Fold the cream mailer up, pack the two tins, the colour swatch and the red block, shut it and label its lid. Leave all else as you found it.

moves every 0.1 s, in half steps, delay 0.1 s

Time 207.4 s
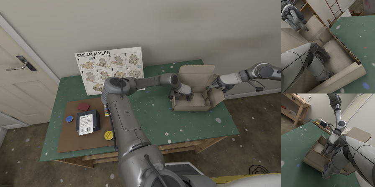C557 R600676362474596502404474504029t515520622i516582624m507548580r489544571e695608303 L555701367502600509400501504048t514480634i525416635m506417635r489417631e465614327

R606478492500498496500t500499501 Lt500501500i500494501
R606480492499498494500 Lt500494499i500501500m500502500
R608482492497500494500 Lt501488498i500505499m500503499
R580486493497500494500t500499500 Lt501488499m500503500
R536492496 Lt501489499
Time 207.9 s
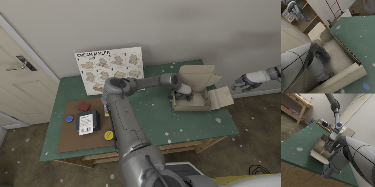C557 R629670359476597503403476504030t515519622i516582624m507548580r489544571e705600288 L556701367502600508400502503047t513481633i525417635m506419635r489417631e465615327

Lt500492499
R498500502 Lt500495500i500503501m500499500
Lt500498500i500502501m500498500
Rt500499501i500502502m499499502 Lt500498500
Rt498494507i501509508m499501515r500499506 Lt500498500
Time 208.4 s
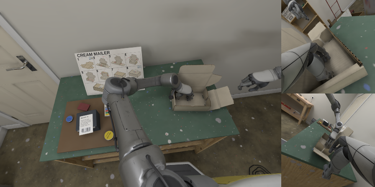C557 R634669359477597502403477504030t514519622i516583624m507548580r489543571e706599287 L556701367502600509400501503043t514478633i525418635m506419635r489417631e465614327

Rt496484511i503520511m498513536r499503530 Lt500498500
Rt496478509i504521508m499546549r498534555
Rt496479503i506515503m500560537r497565550
Ri506506501m502548516r500563526
Ri504505499r502531504
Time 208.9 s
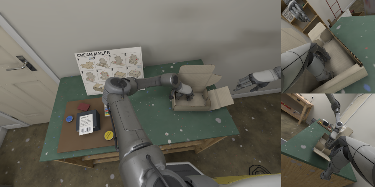C557 R634669359477597502403477504085t510496634i521608635m505588633r487575628e706599287 L556701367502600509400501503044t514478633i525418635m506419635r489417631e465615327

Rm501509500r502513498
Rt500501500m500499500r501503499
R504504500t501506501i501500500m500494500r500499499 Lt500499500
R514510498500500502500t501510501i501497499m500490500r500492500 Li500501500
R518516498t502511500i500494499m500490500r500490500e500502500 Lt500500501
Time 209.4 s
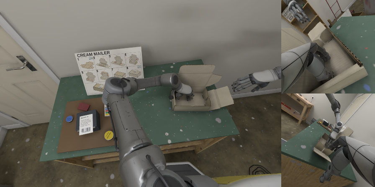C557 R635669359477597502403477504096t509495634i525607637m507606635r489608631e706599286 L556701367502600509400502503044t514478633i525418635m506419635r489417631e465615327

R518518498t502511500i500493499m500490500r500490500e500502500
R516516498t502510500i500493499m500490500r500490500 Lt500501501i500500501
R512516499500500502500t502510500i500492500m500489500r500490500 Lm500499500
R508516499t502511500i500490500m500489500r500489500
R506516499498500502500t502510500i500490500m500490500r500489500
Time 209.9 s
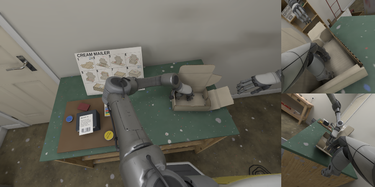C557 R640674358475597502403475504064t512512634i525595635m507590635r489592631e707601285 L556701367501600509400501503044t514478634i525418635m506418635r489417631e465614327

R504518500498500504500t500503500i500489500m500495500r500495500 L492526497
R502522500500500504500t500502500i500495500m500497500r500496500
R500524500500500504500t500502500i500495500
R500520500500500504500t500505500m500498500
R498520500500500504500t501518497i499490499m500494499
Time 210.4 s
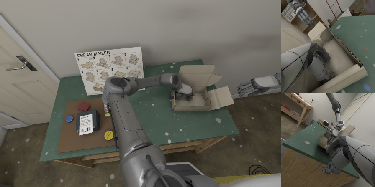C557 R641680358471596502404471504047t513519634i525583635m507582635r489583631e706605285 L556701367501600509400501503044t514478634i525418635m506418635r489417631e465614327

R494524501500500504500t500501500i500499500m499500500
R492524501m500502500
R492518501500500502500t498491501
R492516501500500502500
R492516501500500502500
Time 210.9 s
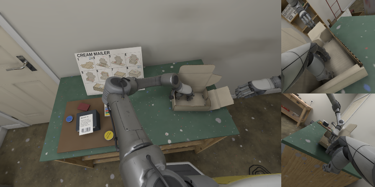C557 R640685358468595502405468504044t514521634i525581635m506581635r489582631e705610286 L556701367501600509400501503044t514478634i525418635m506418635r489417631e465614327

R488518499500500502500
R486518500500500504500
R484518502
R486516502500500502500
R472506501500500502500e491504513
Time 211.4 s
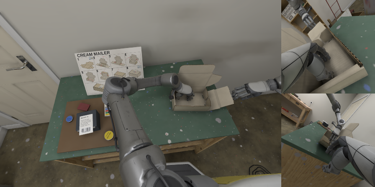C557 R637690358466594502406466503045t514520634i525581635m507582635r489582631e704614287 L556701367501600509400501503044t514478634i525418635m506418635r489417631e465614327

R448490502500500502500
R434476501500500502500
R430466502
R434462501
R434462501e490484523
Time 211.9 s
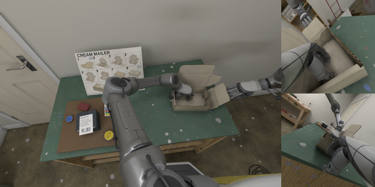C557 R623687359464593502407464503045t514520634i525581635m507581635r489582631e702614290 L556701367501600509400501503044t514478634i525418635m506418635r489417631e465614327

R432466503e487484528
R430472504e483490530
R428484502500500502500e479502530
R428500502500500504500e473514533
R432520501501500506500
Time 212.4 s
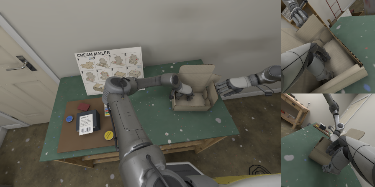C557 R605679360464593502407464503045t514520634i525581635m507581635r489582631e698611298 L556701367501600509400501503044t514478634i525418635m506418635r489417631e465614327

R440538503501500508500m500500501
R456538501501500508500m500501501
R472522501501502506500
R482510500500502504500m500503501
R484504500500500504500
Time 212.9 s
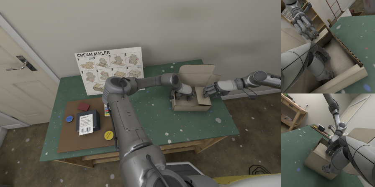C557 R591685360458591503410457504044t514520634i525581635m507579635r489582631e691620303 L556701367501600509400501503044t514478634i525419635m506418635r489417631e465614327

R488504501m500503501
R494502501
R498502500500500500500
hold
hold
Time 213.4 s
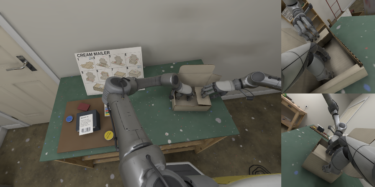C557 R589686360456590503410456503045t514520634i525581635m507582636r489582631e691622303 L556701367501600509400501503044t514478634i525418635m506418635r489417631e465614327

R496502500500500498500
R492510501499500488500t501503500i500496500m500496500r500496500
R490518503498500478500t501504501i500495500m500494500r500495500
R492522505499500474500i500495500r500495500e480458538
R498526502499500476500t501504500i500495500m500500499r500495500e482460534
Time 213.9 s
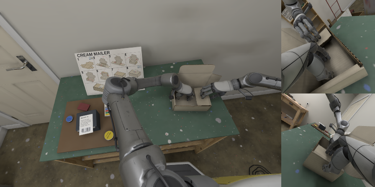C557 R588689360465594502406465504039t514523634i525577635m507579636r489578631e688616309 L556701367501600509400501503044t514478634i525418635m506418635r489417631e465614327

R502526502500500484500t501505500i500499500r500495500
R504526502501500492500t501505500i500501500m500502500r500495500
R506524501500500500500t501504500i500501500r500495500
R508522501501500506500t501505500r499500500
R508518501501500512500t501505500r500501500
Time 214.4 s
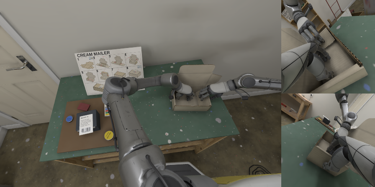C557 R590695361473596502404473503033t515529634i525576635m507580635r489573632e687616310 L556701367501600509400501503044t514478634i525418635m506418635r489417631e465614327

R508512501500500516500
R508508501500500518500t500504499i500497500m500498500r500498499
R506506501500500518500t501515495i499489498m500495499r500496499
R506506501500500518500t502526490i498482495m500491498r500494498
R506502501500500518500t502528488i498481494m500492497r500494498
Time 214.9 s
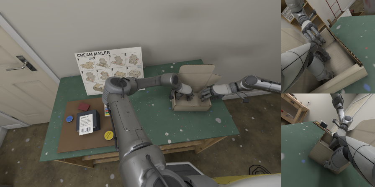C557 R591697361459591502409459503022t516537633i525573635m507576635r489574631e688628303 L556701367501600509400501503044t514478634i525418635m506418635r489417631e465614327

Rt502527489i498481494m499493498r500494498
R500498500500502504500t502525489
Rt501525489
Rt501525489m500494498
Rt501525490
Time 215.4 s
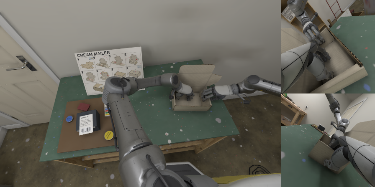C557 R592697361453588503412453503018t517539633i525572635m506573634r489574631e688631301 L556701367501600509400501503044t514478634i525418635m506418635r489417631e465614327

Rt501525490
Rt501525490
Rt501525489
Rt501525489
Rt500525490
Rt500524490
Rt500524490
Rt500524490
R500504502t500524490
R502508502498500502500t500524490
R502518500499500508500t499524490
R502528502500502514500t499524490e486542485
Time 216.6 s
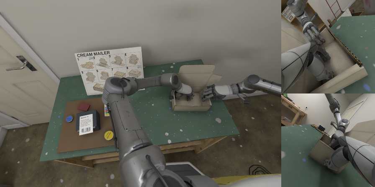C557 R592697361452588502412452503018t517539632i525573635m506574634r489574631e688631301 L556701367501600509400501503044t514478634i525418635m506418635r489417631e465614327

R500534500499502512500t502526488i498482494r500496499e485538490
R498538500t502525489r500496499
R494538501497500494500t502523490r500495499
R490536499496502486500t502521491r500495499
R488536499498502482500t501520492r500495499
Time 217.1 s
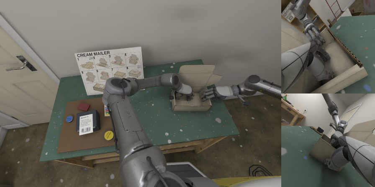C557 R593699361448585503415448502017t518545630i525578636m507578635r489579631e687636299 L556701367501600509400501503045t514479634i525419635m506418635r489417631e465615327

R488538499498502480500t501520492
R488538499496500480500t501519492r500495499
R488538497496500482500t501519492
R490538497t501519493
R492538497497502492500t501519493
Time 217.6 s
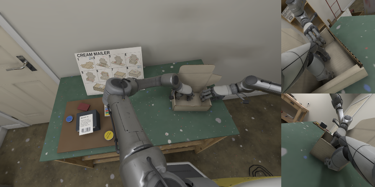C557 R592699362460591503409460503017t518545629i525578635m506579635r489579631e687628304 L556701367501600509400501503045t514479634i525419635m506418635r489417631e465615327

Rt501519493
Rt501519493
Rt501517494i498478495r500496499
R494540497t500514496i499480496m500491498
R498542496t500511497i499482496r500497500
Rt500509498i498483496m500492498r500498500
Rt499507499
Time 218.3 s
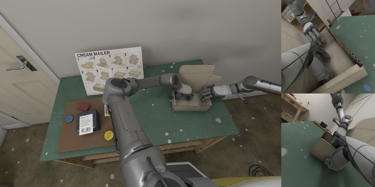C557 R593699362460592503408460503017t518546629i526579636m507579635r489580631e687627304 L556701367501600509400501503044t514478634i525418635m506418635r489417631e465615327

Rt499506500i498483497m499492499
Rt499505500i499483497r500497500
Rt499506499i499484497
Rt500507498
Rt500507498
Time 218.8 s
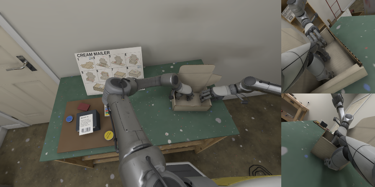C557 R592701361461592503408461503021t518543631i525580636m506580635r489581631e687628304 L556701367501600509400501503044t514478634i525418635m506418635r489417631e465615327

R500530496499500494500t500507498
R502532496t500506499
R502532496497500494500t499506499i499484497
Rt499506499
Rt499506499
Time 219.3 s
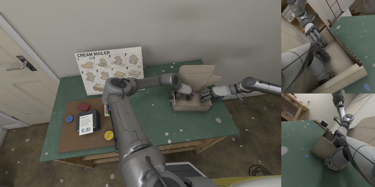C557 R592701361462592503408462503021t518543631i525580636m506581635r489581632e687627304 L556701367501600509400501503044t514478634i525418635m506418635r489417631e465615327

Rt499506498
Rt500506498
Rt500506498
Rt500510497i499482496m500491498
R504532496t501519492i498476494m500487497r500495499
Rt501521491i498475493
R504534496t501521491
Rt501520491
R504532496t501520492
Rt501520492
Rt501520492
Rt501520491
Rt501518493i497476494m500487497r500495499
R504534496t500513495i498479495m500489497r500496499
Rt500510497i498480496m500490498
Rt500508498i499481496r500497500
Rt499506499i498482497m500490499r500498500
Rt499505499i499483497m500491498
Rt499505499
Rt499504499i499484497m500491498
Rt499503499
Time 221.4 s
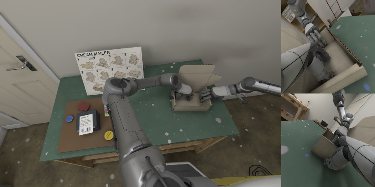C557 R592702362462592503408462503021t518544630i526581636m507582635r489583631e687628304 L556701367501600509400501503044t514478634i525418635m506418635r489417631e465615327

R502530496497500494500t500507498i498481496m500490498
R500518496497500490500t501520492i497474494m499486497r500495499
R498504496499500488500t503531484i497467490m499482495r500494499
R496496496498500486500t503531483r500494499e497460525
R494488497498500486500t504533482i497471491m500486496r500495499
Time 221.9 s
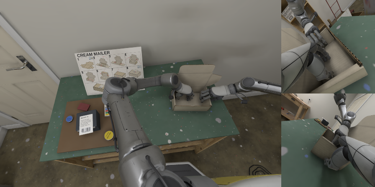C557 R592701361468595502405468504014t518543631i526573635m506574634r489578630e687623307 L556701367501600509400501503044t514478634i525418635m506418635r489417631e465614327

R494488497499500490500t504534481i497477493m500491498r500495500
R494486497t504535479i498486495m500493498r500496500
Rt504534480i498485495m500495499r500496500
R496490498t504534479i498483494m500493498r500496499
Rt504535479i498482493r500496500
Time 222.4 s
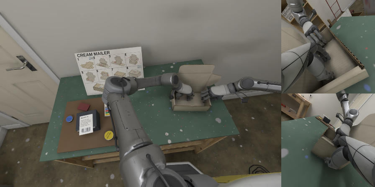C557 R592700361472596502404472504004t518547631i525566634m506568633r489572630e687619309 L556701367501600508400501503045t514480634i525420635m506418635r489417631e465614327

Rt504535478i498481493m500491497r500497500
R494494499t504535478r500497500
R496496498t504536478r500497500
Rt504536478
Rt504536478r500497499
Rt504536478r500496499
Rt504536478
Rt503532481i497482494r500497499
R496500498501498506500t503529484i497485495m499493497
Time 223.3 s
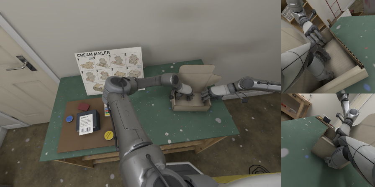C557 R593701361473596502404473504003t518547631i526566635m507567633r489568631e687619309 L556701367501600509400501503045t514479634i525419635m506418635r489417631e465614327

R496506498501498512500t502527486i497486496
R498510498500500514500t502525487i498488496m499494498r500498500
R498516500500500514500t502525487i499489496m500495498r500499500
R500520500501500512500t502524488i499489497
R500524500501500510500t502523490i498484495m500496499r500498500
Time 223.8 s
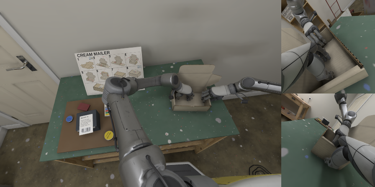C557 R592701361466594502406466504005t518546632i525567634m506566633r489568631e687624306 L556701367501600509400501503045t514479634i525419635m506418635r489417631e465614327

R500526500t502522490i498484495
R502528500499498506500t502522490
Rt502521491r500497499
Rt502521491i498485496
Rt502521491
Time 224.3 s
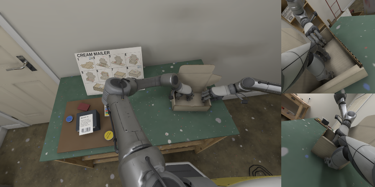C557 R592701361467594502406467504005t518546632i524567634m506567634r489567631e687624307 L556701367501600509400501504044t514478634i525419635m506418635r489417631e465615327

Rt502521491m500496499
Rt502521491
Rt502521491
R500524498t501516494i499489497m500497499r500498500 L494522497t500502500
R494504497499500508500t500505498i500496499m500499499r500499500 L494498497t499505500i500496500m500496500r500496500
R489484495499502508500t500499500i500501500m500501500r500501500 L494470497t498512500i500490501m500490501r500490500
R487472495500502500500e503472510 L497444492t498515500i500487500m500487500r500487500
R493464491500500486500i500502500m500501500r500501500 L498428484t498513500i500489500m500490500r500490500
R495456490500500480500t500500499m500501500r500501500 L493430475t499506500
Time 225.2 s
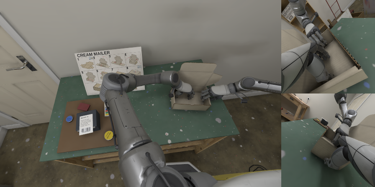C557 R591698362469595502405469505009t517543632i524568634m507568634r489568631e688616309 L555694367500600509400500503069t512491634i525407635m506406635r489406631e462605328

R493446493500500478500t500499500i500503500m500503500r500503500 L493438471i500498500
R494434497500500478500t498490500i500508500m500507500r500507500 L493444469
R500424498502498480500t497481502i500514501m500511501r500510500e492422519 L482450466
R529418489506484485500t497480502i500513501m500512501r500511500e515432492 L439464472498498500500
R562418479513470491500i500507501m500507501r500506500e537448466 L394476485496494498500
